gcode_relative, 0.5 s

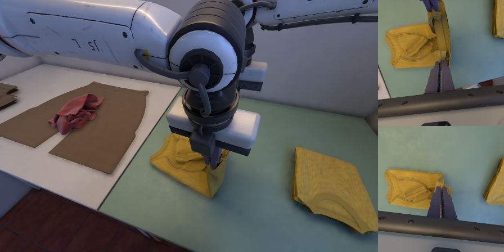R 475 -94 964, -5 -7 -100, -37 -93 9, 4. L 340 -39 964, 17 -13 -98, -37 -93 6, 4. Base. Head 3 45. Camera 151 4 1261, 71 4 -71, 5 -100 0

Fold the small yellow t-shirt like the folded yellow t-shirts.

T1 G91 G1 X-3.5 Y-17.9 Z-0.3 A0.2 B0.0 C-2.1 S0.0
T2 G91 G1 X-1.5 Y-13.5 Z0.2 A-0.2 B0.0 C-2.0 S5.6
M100 (base) 0.0 0.0 1.7
